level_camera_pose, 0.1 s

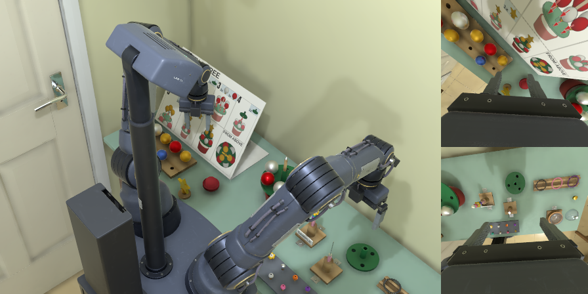R 388 1217 999, 0 100 0, 64 0 -77, 110. L -55 1318 1441, 1 100 0, 99 -1 -14, 55. Base. Camera 1497, 1 70 71, 100 -2 0
R597804500500600500564500423110 L486830610501600500599499486055 B500500500

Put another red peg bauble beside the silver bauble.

L474833617500600500599500486055
